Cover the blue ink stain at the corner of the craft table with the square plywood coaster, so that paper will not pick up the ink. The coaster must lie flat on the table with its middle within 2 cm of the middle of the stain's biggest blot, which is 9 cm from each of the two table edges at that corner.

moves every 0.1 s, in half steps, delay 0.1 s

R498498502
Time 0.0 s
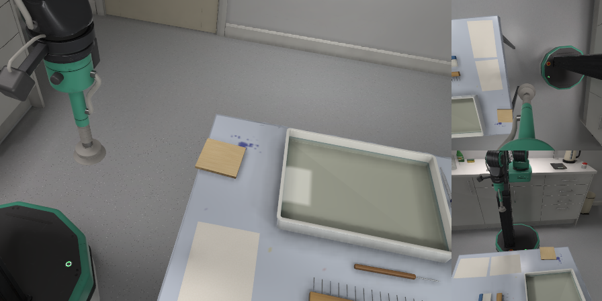C545 R464604351500600500401500517040e402497384

R498504502
R500518502e500518500
R500536502e500536500
R498548502e502548500
R498552502e502548498
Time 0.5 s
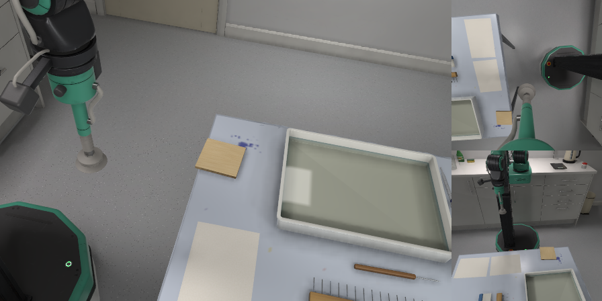C545 R464611351500600500401500517040e402504383

R498548502e502546500
R500540502e500542500
R500526502e496536502
R500512502e496522502
hold
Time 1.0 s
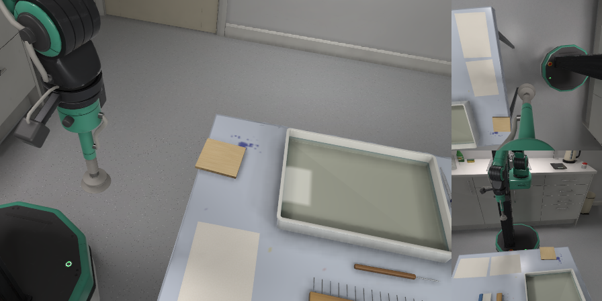C545 R464620351500600500401500517040e402514384

hold
hold
hold
R513508522500500498500
R532514545500500496500
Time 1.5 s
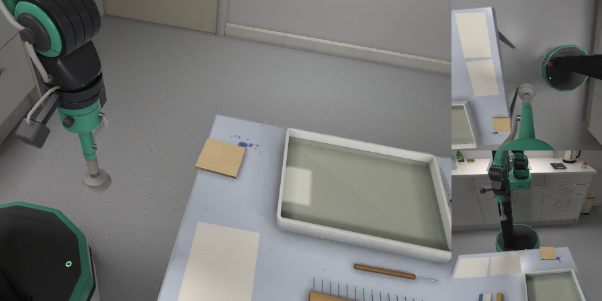C545 R465621352501600500401501517040e402514384

R549522566500500494500
R559524576500500494500
R563528580500500494500
R563530582500500494500
R563532582502500494500
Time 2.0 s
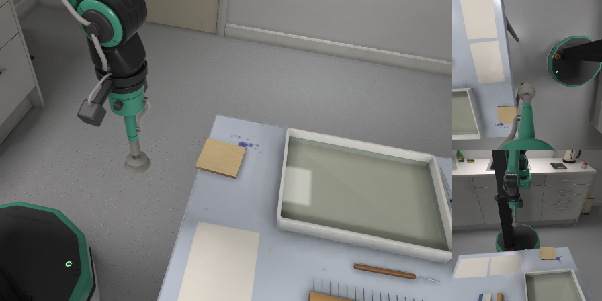C545 R482628374505600500402505517040e411519391

R563534584502500494500
R565536581502500494500
R563538580500500492500
R563542578500500492500
R561546576502500492500
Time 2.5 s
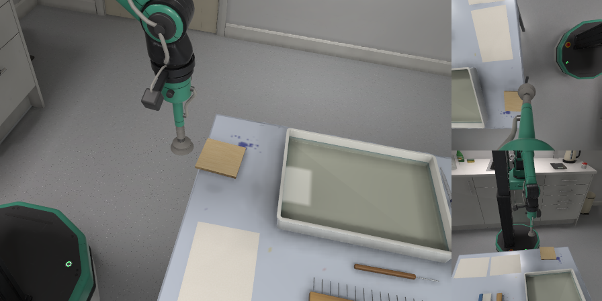C545 R498638392510600500402510517040e422531400

R557552570502500494500
R550554558502500494500
R536552541500500492500
R521544523500500492500
R510526510
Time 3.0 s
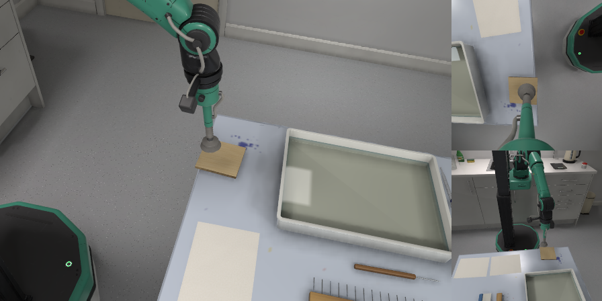C545 R509651406514599500403514517040e429545406

hold
hold
hold
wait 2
R498498502
R496498502
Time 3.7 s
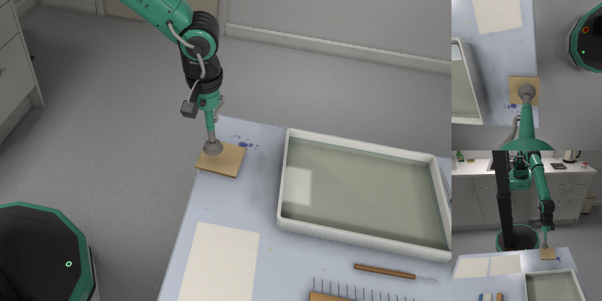C545 R510652406515599501403515517040e430546406

hold
hold
hold
R500516498
R498534496500500500460
R498540496
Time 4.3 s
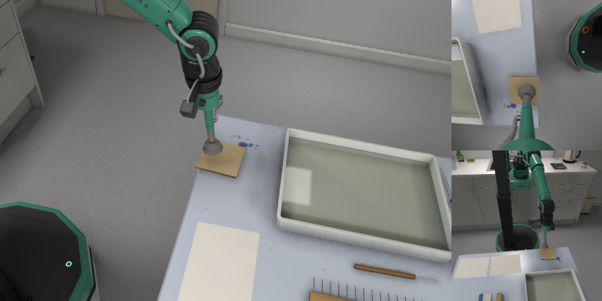C545 R510655406515599501403515517040e430548406

R502532498
R504530500500500498500
R504528502
R502524502
R502522502
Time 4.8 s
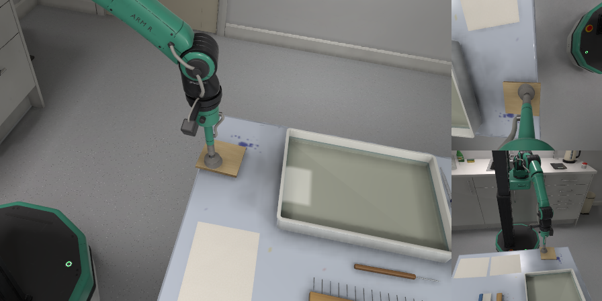C545 R510662405515599501403515517000e432555406

R502526502
R502524502
R502512502
R500494502
R500474502
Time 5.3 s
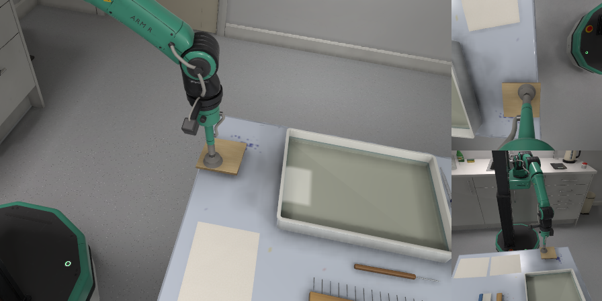C545 R510662405515599500403515517000e432555406

R502456502
R502466502
hold
hold
hold
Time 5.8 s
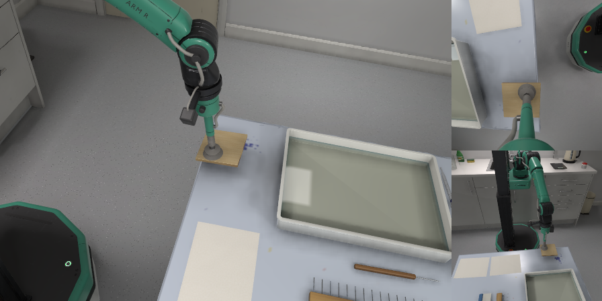C545 R510656405516599501403515517000e431550406

hold
hold
R504502502
R508504502
hold
hold
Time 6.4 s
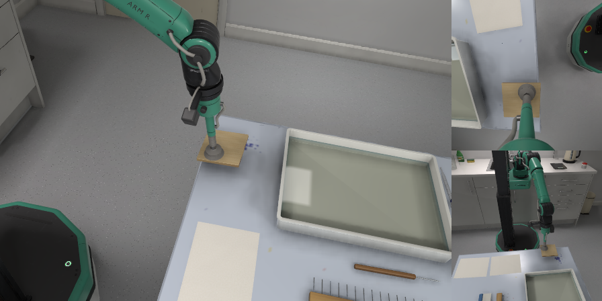C545 R511656405516599501403515517000e431551406

hold
R514498511500500498500
R529498523500500496500
R541500536500500496500
R548504542500500496500
R548510540502500494500
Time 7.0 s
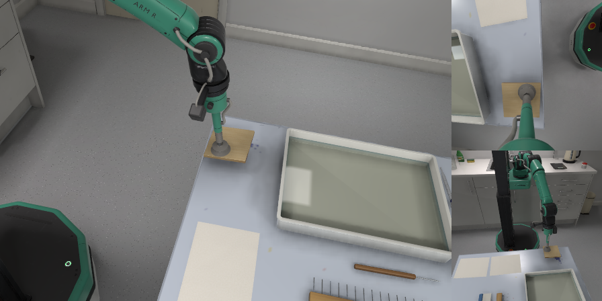C545 R516656410518598501403517517000e433558409

R543516532502500494500
R529522523
R519524515
R512526506
R508528502
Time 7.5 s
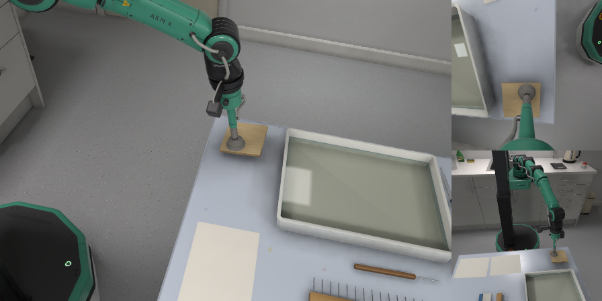C545 R524660417521598502404520517000e435571412

R508526500
R508528502
R508528502
R506528502
hold
